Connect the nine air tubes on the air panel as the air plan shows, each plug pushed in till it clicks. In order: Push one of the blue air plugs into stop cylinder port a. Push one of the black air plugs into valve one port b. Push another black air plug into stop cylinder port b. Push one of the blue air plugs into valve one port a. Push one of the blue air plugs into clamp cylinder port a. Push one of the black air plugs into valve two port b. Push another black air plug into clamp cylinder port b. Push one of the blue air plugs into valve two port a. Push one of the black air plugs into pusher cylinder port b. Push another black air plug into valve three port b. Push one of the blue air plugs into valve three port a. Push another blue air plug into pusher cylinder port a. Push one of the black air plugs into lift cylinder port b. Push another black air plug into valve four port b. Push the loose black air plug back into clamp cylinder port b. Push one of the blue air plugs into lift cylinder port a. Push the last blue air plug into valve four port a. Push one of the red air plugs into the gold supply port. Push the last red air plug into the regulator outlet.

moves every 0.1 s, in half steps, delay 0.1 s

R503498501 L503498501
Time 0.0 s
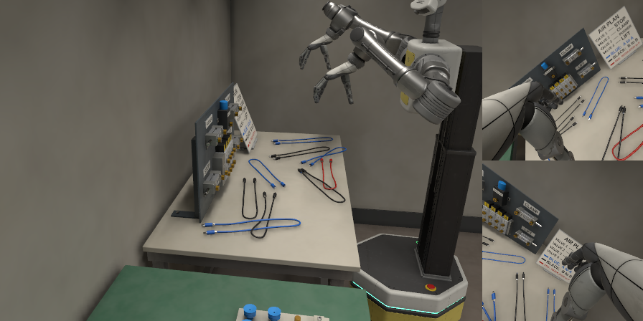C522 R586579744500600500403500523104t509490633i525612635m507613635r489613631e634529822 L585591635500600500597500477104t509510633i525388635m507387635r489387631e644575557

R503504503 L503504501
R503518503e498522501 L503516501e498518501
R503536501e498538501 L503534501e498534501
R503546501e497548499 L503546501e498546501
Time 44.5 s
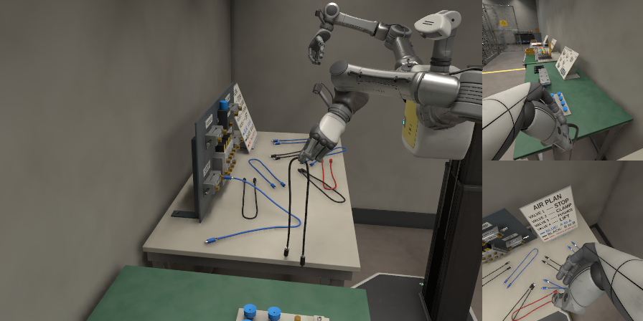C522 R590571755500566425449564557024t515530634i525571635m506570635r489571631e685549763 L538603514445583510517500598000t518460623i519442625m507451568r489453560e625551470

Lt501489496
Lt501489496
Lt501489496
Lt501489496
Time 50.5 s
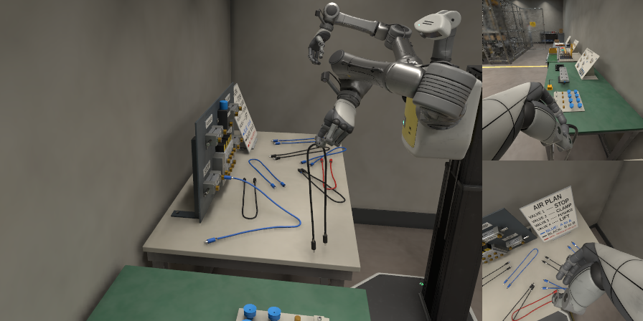C522 R590571754500566425449564557024t515530634i525571635m506570635r489571631e685549763 L553597529444583496492500600000t518459623i520443624m507451568r489453560e605543481

L546496587499488498500t502480491e417422601
L547500593499488498500t502480491e416424616
L546504596501490497500t502479490e428422631
L545504594501490497500t502479490e444416644
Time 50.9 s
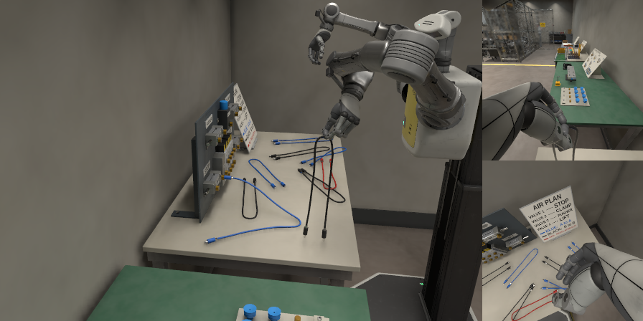C522 R589571755500566425449564557024t515530634i525571635m506570635r489571631e685549763 L562597547444582491484500599000t518459623i520443624m507451568r489453560e588527504

L547502593501490497500t502479490e465414653
L546504592501490497500t502480490e485420656
L543510584501490497500t502480490e488446640
L536518572501492497500t502480490e480480615
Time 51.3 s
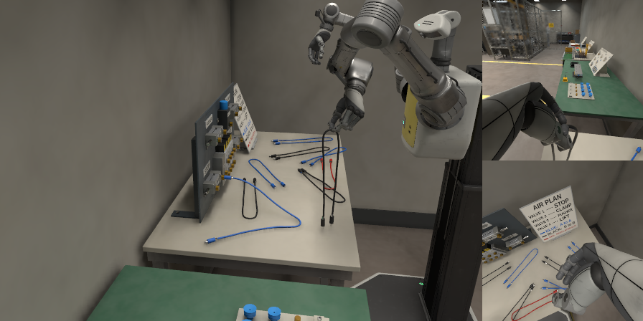C522 R590571755500566425449564557024t515530634i525571635m506570635r489571631e685549763 L571598566445582486477501597000t518459623i520443624m507451568r489453560e583511536

L524536546t502480491e470508584
L514554520503498497500t502479491e465524560
L509564496t502479491
L507568478t502481491
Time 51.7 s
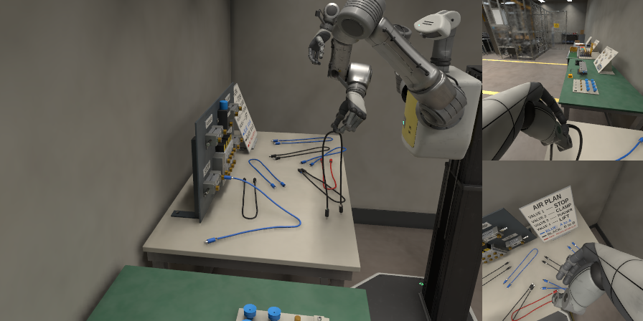C522 R589571755500566425449564557024t515530634i525571635m506570635r489571631e685549763 L575607575446583485474501596000t518459623i520443624m507451568r489453560e576515550

L504570460t502480491
L503570447t502479490i504520487
L502568439t502479490
L503568437500502500500t502479490e464564469
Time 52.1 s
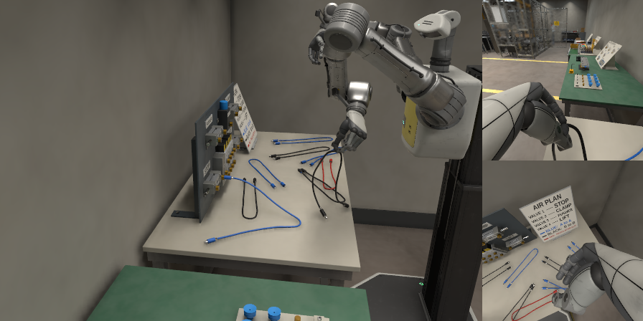C522 R590571755499566425449564557024t515530634i525571635m506570635r489571631e685549763 L576622567446583485474500597000t518459623i520443624m507451568r489453560e569525548

L503568437500504500500t502479490e469564469
L503570435500506500500t502479490
L501568435500508500500t502479490
L503568437500510500500t502479490
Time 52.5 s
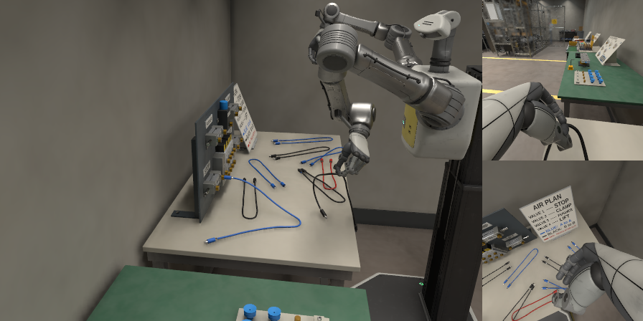C522 R590571755499566425449564557024t515530634i525571635m506570635r489571631e685549763 L576637554446583487477500597000t518459623i520443624m507451568r489453560e563539542

L502568437500510500500t502479490
L502570439500510500500t502480490
L503570441500510500500t502480490e485564478
L503570445500510500500t502479490e490570469
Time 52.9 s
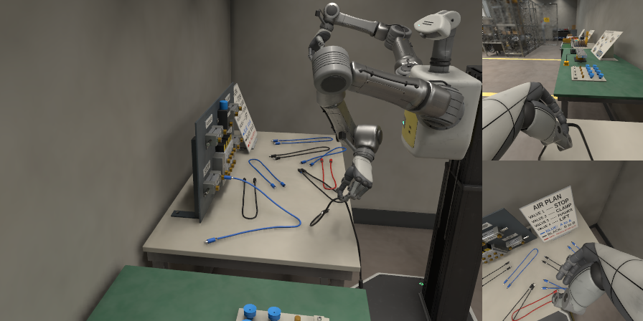C522 R590571755499566425449564557024t515530634i525571635m506570635r489571631e685549763 L576652541445583492485500599000t518459623i520443624m507451568r489453560e559553535

L502568450498510501500t502479490e496576446
L503568452498510501500t502479490
L503568452500508500500t502480490
L501566457500508500500t502480490e512562448
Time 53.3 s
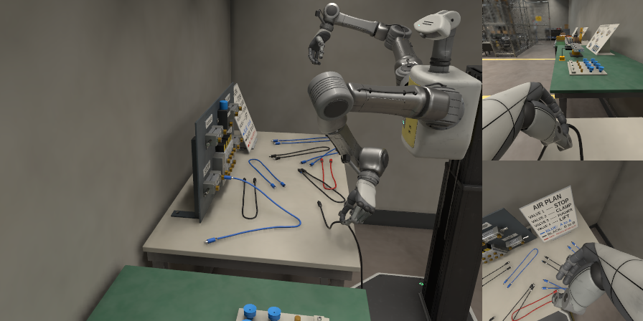C522 R590571755499566425449564557024t515530634i525571635m506570635r489571631e685549763 L576667531445583496492500600000t518459623i520443624m507451568r489453560e559568526

L503560464500506500500t502480490e513556450
L504552471501504502500t502479491
L504544477t502479491
L504540481t502480490e506534483
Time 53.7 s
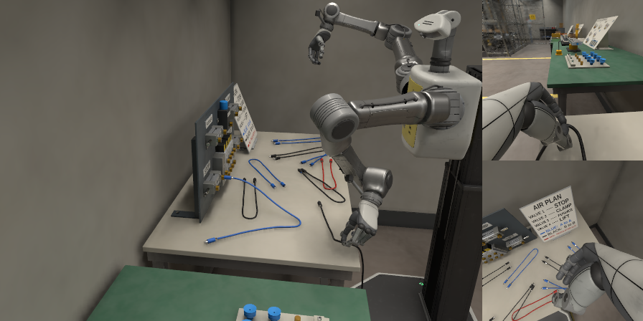C522 R590571755499566425449564557024t515530634i525571635m506570635r489571631e685549763 L576679525444583498496500600000t518459623i520443624m507451568r489453560e561579519

L503530486t502481491i504519488e511526472
L503520490t501486494i502513492m500500499e513520473
L502510493t501490496i502510495e508508482
L501504497t501490496e501502497
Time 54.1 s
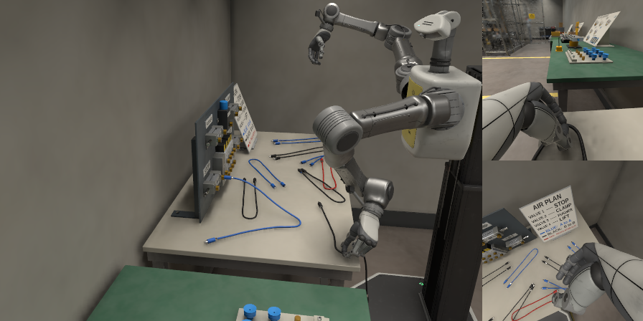C522 R590571755499566425449564557024t515530634i525571635m506570635r489571631e685549763 L576685522444583498496500600000t518458622i524444623m507451567r489453560e563584515

Lt501491496e499500498
Lt501490496m500500501
Lt501488496i500509495
Lt501489496
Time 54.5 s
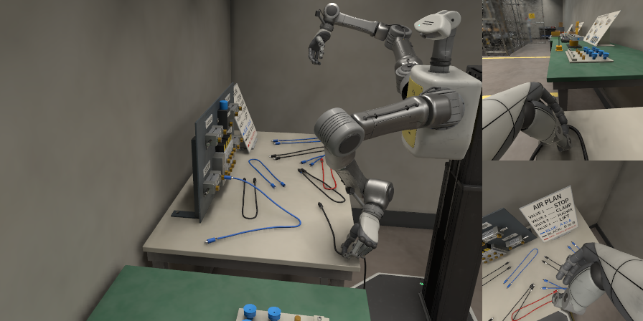C522 R590571755499566425449564557024t515530634i525571635m506570635r489571631e685549763 L576685522444583498496500600000t518459623i521444624m507451568r489453560e563584515

L501500497500500500500t501489496
Lt501492498i501505498m500500501r500500501
L504500499t497507506i498489507m500500502r500502505
Lt495527510i497471510m500500506
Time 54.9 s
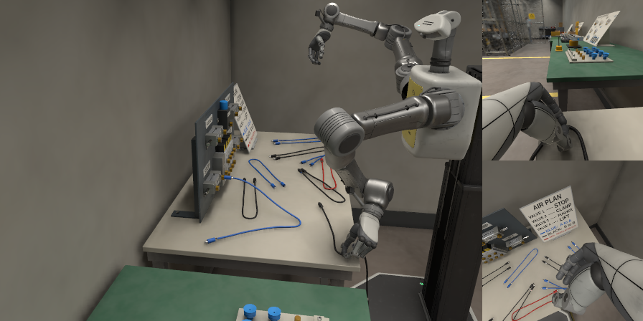C522 R590571755499566425449564557024t515530634i525571635m506570635r489571631e685549763 L576685522444583498496500600000t518460624i520444624m507452568r489453560e563584515

L504498499t494534509i497464509m500501507r500503508
L501502502t494534506i498467505r500502507
L499510509t494535501i499473501m500500506r500501506
L497510520t494537498i500491501m500501506
